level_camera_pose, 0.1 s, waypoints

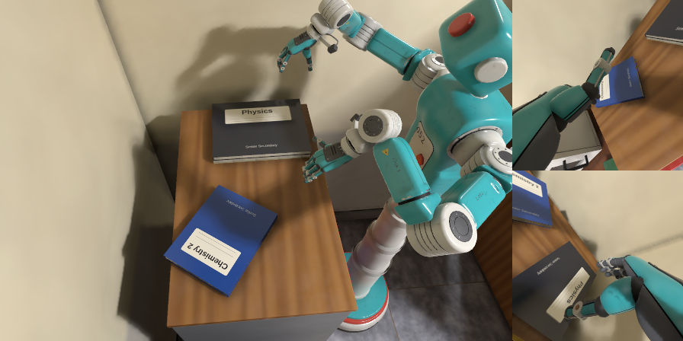R 100 542 724, 0 100 0, -100 0 -8, 63, tips 14 -6 82, 14 68 82, 3 67 83, -8 68 80, -19 70 67. L 137 577 420, 0 100 0, 100 0 8, 11, tips 70 -41 41, 14 -62 82, 3 -62 83, -8 -62 80, -20 -72 66. Camera 824, 0 81 59, 100 0 0
R525635431500600500400500492063t500500500i500500500m500500500r500500500l500500500 L534644355500600500600500508011t500500500i500500500m500500500r500500500l500500500

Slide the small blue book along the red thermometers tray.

R525635431500600500400500492038t518526498i500497500m500497500r500498500l499502499 L534644355500600500600500508012
